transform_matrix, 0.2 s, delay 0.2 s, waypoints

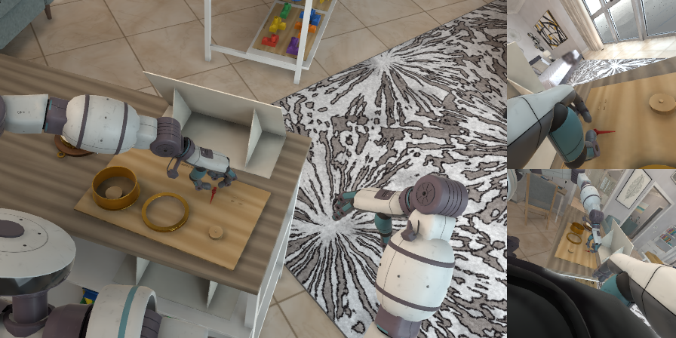R 417 -698 1083, 0 1 -100, 64 77 1, 119, tips 21 -14 152, 30 130 154, 6 130 154. L 671 -318 891, 2 -5 -100, -27 96 -5, 7, tips 24 -38 133, 26 -78 135, 9 -54 93. Base. Camera -320 -405 2143, 65 -2 -76, 4 -100 6
right matrix: -0.768 0.640 0.001 0.417 0.640 0.768 0.009 -0.698 0.005 0.008 -1.000 1.083; gripper: 0.119; thumb: 0.021 -0.014 0.152; index: 0.030 0.130 0.154; middle: 0.006 0.130 0.154
left matrix: -0.963 -0.269 0.018 0.671 -0.270 0.962 -0.050 -0.318 -0.004 -0.053 -0.999 0.891; gripper: 0.007; thumb: 0.024 -0.038 0.133; index: 0.026 -0.078 0.135; middle: 0.009 -0.054 0.093
base: 0.000 0.000 0.000

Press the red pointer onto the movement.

right matrix: -0.765 0.644 0.001 0.418 0.644 0.765 0.009 -0.698 0.005 0.008 -1.000 1.083; middle: 0.006 0.130 0.155
left matrix: -0.963 -0.269 0.019 0.671 -0.269 0.962 -0.051 -0.318 -0.004 -0.054 -0.999 0.873; gripper: 0.008; thumb: 0.024 -0.038 0.134; middle: 0.009 -0.055 0.093
